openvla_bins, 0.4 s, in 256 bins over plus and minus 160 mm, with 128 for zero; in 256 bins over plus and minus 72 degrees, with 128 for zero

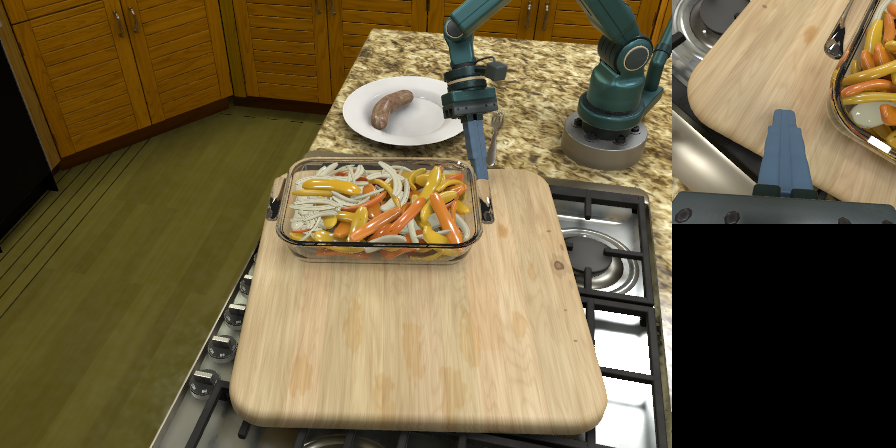R 237 -82 1139, 16 99 4, -93 16 -32, 0. Camera 770, -5 -76 -65

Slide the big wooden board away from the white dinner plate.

120 149 104 124 132 129 1
